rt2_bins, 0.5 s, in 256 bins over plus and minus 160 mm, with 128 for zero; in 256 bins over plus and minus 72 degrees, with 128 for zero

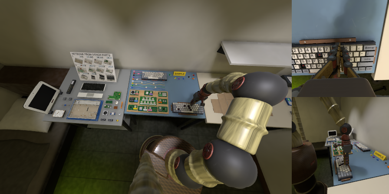R 562 -11 53, 0 0 -100, 40 -92 -1, 0. Base. Camera 34 220 920, 40 21 -89, 46 -89 0

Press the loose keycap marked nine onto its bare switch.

0 128 128 120 128 128 128 255 128 128 128
